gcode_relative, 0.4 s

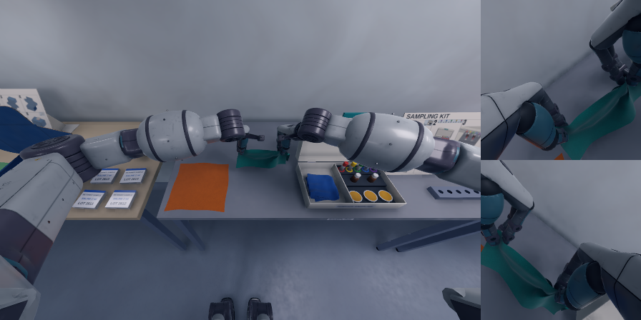R 639 -187 142, 0 0 -100, 99 14 0, 0, tips 19 47 154, 28 64 155, 5 61 154. L 643 -7 140, 1 0 -100, -99 14 -1, 0, tips 22 -47 154, 30 -64 155, 6 -61 154. Base. Head 0 50. Camera 135 0 670, 64 0 -77, 0 -100 0

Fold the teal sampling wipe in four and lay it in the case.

T1 G91 G1 X-6.6 Y-1.5 Z-19.2 A-0.1 B0.1 C0.6 S0.3
T2 G91 G1 X-7.4 Y-0.8 Z-17.9 A0.0 B0.0 C0.5 S0.0
